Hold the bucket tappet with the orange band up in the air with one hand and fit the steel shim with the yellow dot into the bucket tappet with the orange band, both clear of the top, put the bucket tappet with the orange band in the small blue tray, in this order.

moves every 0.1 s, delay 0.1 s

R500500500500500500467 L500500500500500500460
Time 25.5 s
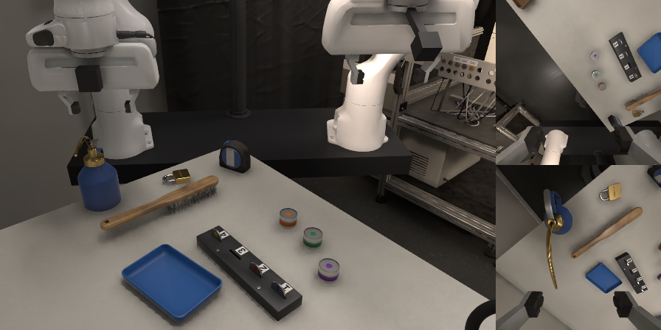C531 R436575423500600500600500507080e406489535 L550553402500600500400500493080e578495519

R507503500501503499500 L500500500499504500460
R519507499503509498500 L500500500497511501460
R534513499506515496500 L500500499496517502500
R548518498509521494500 L500500499494520503460
R555522497510525493500 L499500499494523503500
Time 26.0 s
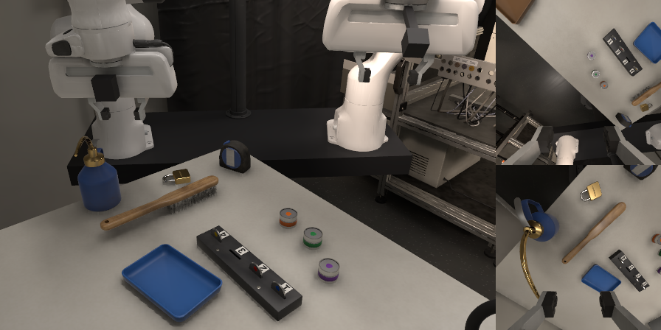C531 R447579423505600506599496489047e408490530 L550554402498600496401498513046e578495521

R558522497511527493500 L500499500494523503500
R559522497511527492500 L500499500493523503500
R560522497510527492500 L500499500493523503500
R560522498510527492500 L499499500494523503500
R560522497510527491500 L499500500494523503500
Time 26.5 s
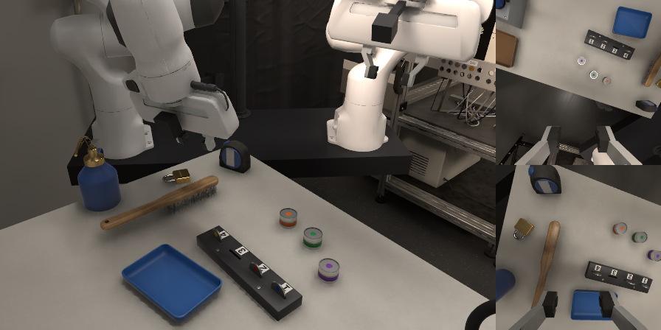C531 R479591422524595519579492440047e416494512 L550553402488598487417497555039e579493526

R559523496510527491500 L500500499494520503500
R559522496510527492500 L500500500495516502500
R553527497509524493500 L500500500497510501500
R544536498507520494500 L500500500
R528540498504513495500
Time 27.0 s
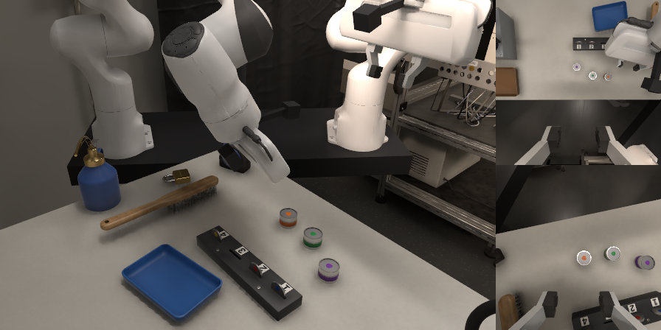C531 R510605421546587519540499408047e425503497 L550553402480597483438500578039e580492528

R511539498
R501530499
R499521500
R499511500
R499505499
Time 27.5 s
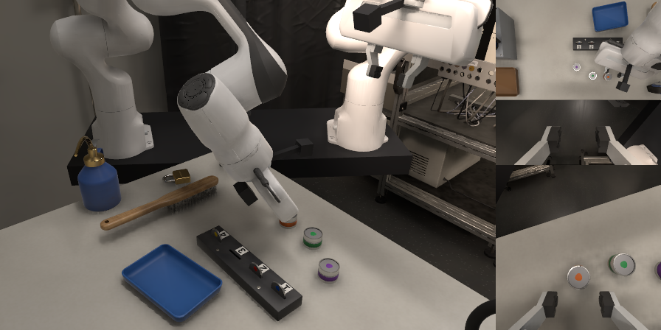C531 R515622420550585518533500406047e431512487 L549553402480597483437500578039e580492528

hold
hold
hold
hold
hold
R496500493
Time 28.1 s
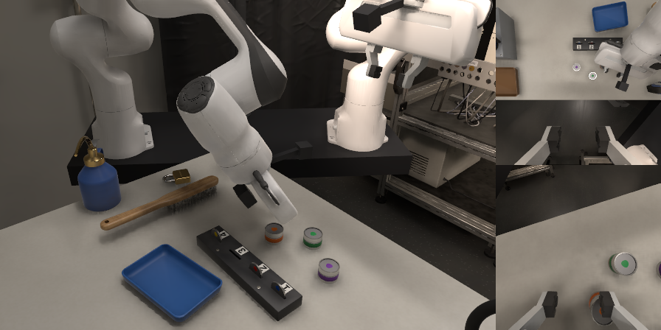C531 R515622420550585518533500406047e431512487 L549553402480597483437500578039e580492528

R491500486
R485500479
R484500477
R487499480
R490500486
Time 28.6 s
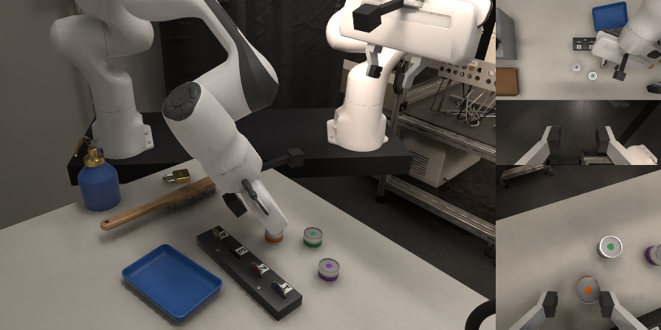C531 R510622412550585518533500406047e430514484 L549553402480597483437500578039e580492528

R496500493
hold
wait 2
R500500500
hold
hold
